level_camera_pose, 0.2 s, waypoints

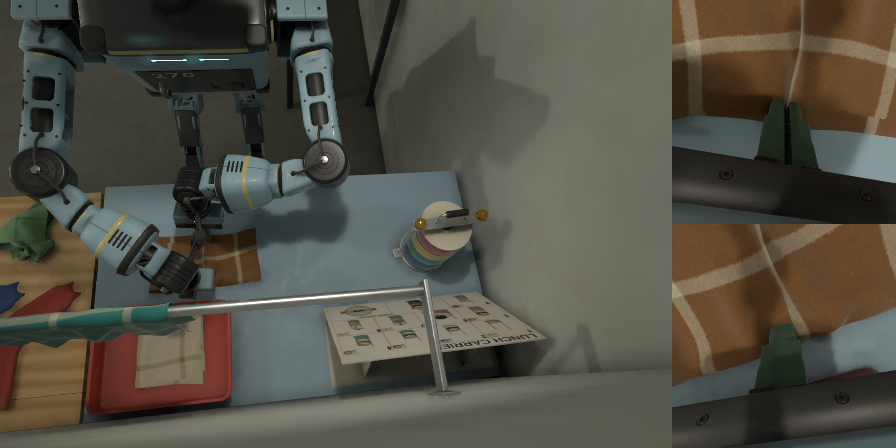R -238 1091 248, 1 99 11, 100 -1 -1, 0. L -236 1091 373, 0 97 -24, -100 0 -1, 2. Base. Camera 1106, 9 93 36, 99 -10 0
R440773312501599511600499499000 L441773343500597476400500499002 B500500500

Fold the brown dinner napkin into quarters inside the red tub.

R441771312501599511600499500000 L441773343500597476400500499001
